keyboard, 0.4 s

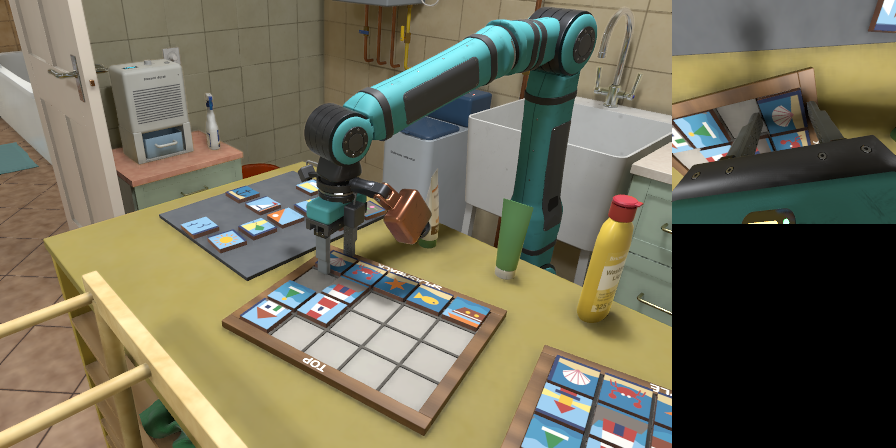R 6 481 778, 0 100 0, 60 0 80, 63. Camera 507, 0 47 88, 100 -1 0

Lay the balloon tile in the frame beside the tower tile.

> r11 w1
